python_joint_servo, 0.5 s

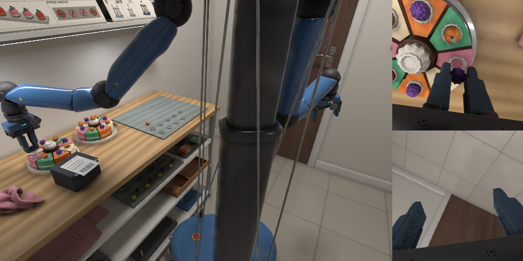R joints 54 -13 126 0 -92 -55, 281 -494 94, 21 -29 -93, 3 96 -29, 94. L joints 93 36 64 0 -100 -36, 52 780 101, 0 0 -100, -84 54 0, 21. Torso joints 711. Base. Camera -699 181 603, 86 -4 -51, -4 -100 0
right.servo_j([0.950, -0.222, 2.192, 0.006, -1.601, -0.952])
right.gripper.move(0.094)
left.servo_j([1.621, 0.635, 1.112, 0.004, -1.743, -0.626])
left.gripper.move(0.021)
torso.move(0.711)
base.move(0.000, 0.000, 0.000)

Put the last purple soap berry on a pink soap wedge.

right.servo_j([0.951, -0.222, 2.191, 0.006, -1.601, -0.952])
left.servo_j([1.621, 0.634, 1.033, 0.004, -1.665, -0.625])
left.gripper.move(0.036)
